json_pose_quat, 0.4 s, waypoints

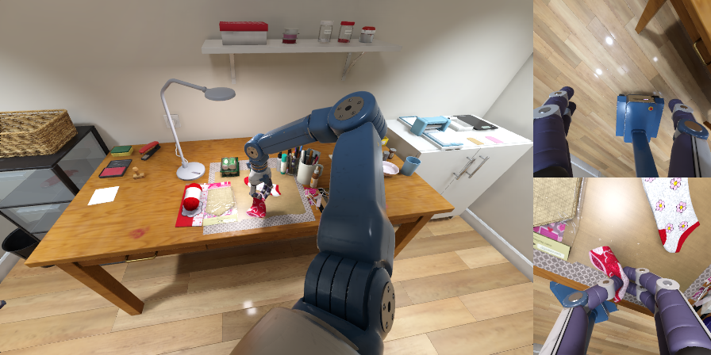R 465 -514 88, -3 -3 -100, -26 -96 4, 0, tips 0 -7 144, 12 8 146, -12 8 146. L 659 224 198, 0 0 -100, 0 -100 0, 126, tips 0 75 145, 12 -74 147, -12 -74 147. Camera 127 -70 678, 43 -61 -66, -81 -59 1
{"right": {"position": [0.465, -0.514, 0.088], "rotation": [0.018, 0.991, -0.131, -0.013], "gripper": 0.000, "thumb": [0.000, -0.007, 0.144], "index": [0.012, 0.008, 0.146], "middle": [-0.012, 0.008, 0.146]}, "left": {"position": [0.659, 0.224, 0.198], "rotation": [0.001, -1.000, 0.000, 0.001], "gripper": 0.126, "thumb": [0.000, 0.075, 0.145], "index": [0.012, -0.074, 0.147], "middle": [-0.012, -0.074, 0.147]}}

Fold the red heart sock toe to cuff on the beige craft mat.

{"right": {"position": [0.467, -0.512, 0.078], "rotation": [0.266, 0.955, -0.127, -0.043], "thumb": [0.000, 0.000, 0.141], "index": [0.012, 0.001, 0.143], "middle": [-0.012, 0.003, 0.143]}, "left": {"position": [0.659, 0.225, 0.197], "rotation": [0.000, -1.000, 0.000, 0.001]}}
